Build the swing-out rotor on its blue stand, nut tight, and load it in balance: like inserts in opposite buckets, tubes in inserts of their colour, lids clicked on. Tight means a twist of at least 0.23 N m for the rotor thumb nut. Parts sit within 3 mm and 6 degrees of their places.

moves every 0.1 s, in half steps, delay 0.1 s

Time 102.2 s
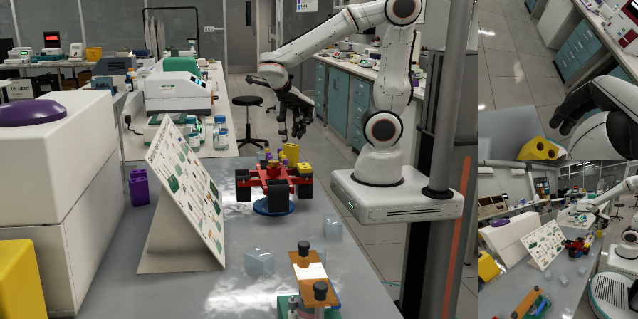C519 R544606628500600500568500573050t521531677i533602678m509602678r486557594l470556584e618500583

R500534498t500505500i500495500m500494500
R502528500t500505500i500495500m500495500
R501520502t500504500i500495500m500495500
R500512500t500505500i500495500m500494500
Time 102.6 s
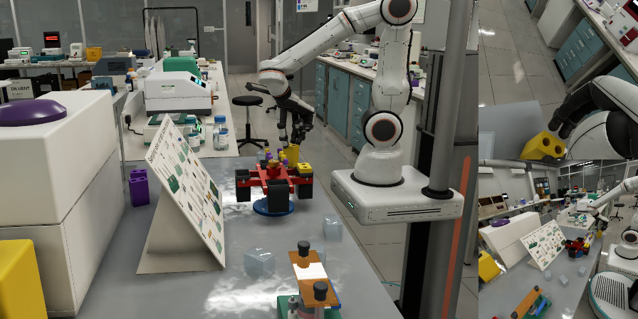C519 R545613628500600500568500573036t521538677i533596678m509595678r486557594l470556584e615500583

Rt500505500i500495500m500494500
Rt500501500i500499500m500499500
Rt500507498i500497499m500497498r500500499l500500499
Rt501514496i499495498m500494497r500500496l500500496
Rt501519494i499492497m500492496l501500496
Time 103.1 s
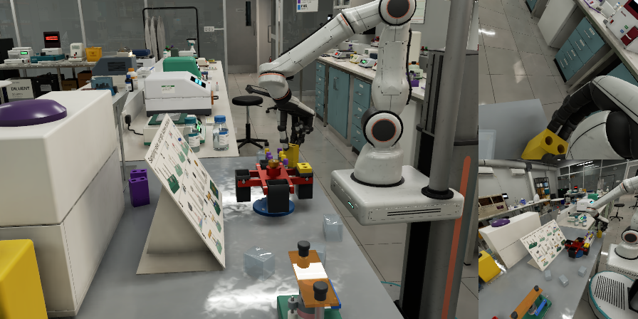C519 R545614628500600500568500573030t521540677i534592678m509591678r486557594l470556584e614500583

Ri499492498r500500496l501501496
R500492500t501517495i499491498m499491497r500500496l501501496
R499472496500496500500m499490497r500500496
R495450488500492500500r500501496l500501497
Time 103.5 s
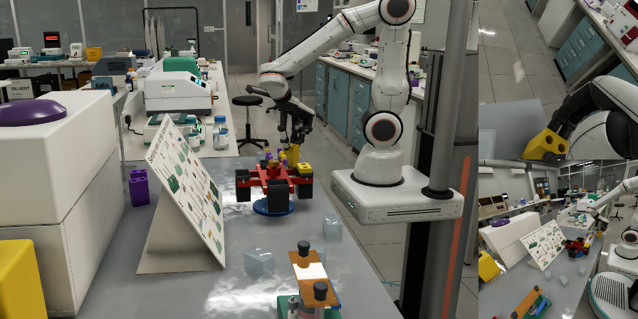C519 R545614628500600500568500573028t521542676i534591678m509591678r486557588l470557579e614500583

R486428472500480500500r500501496l500501497
R479418458500470500500
R477412449500464500500r499501496l500501497
R475414449500462500500
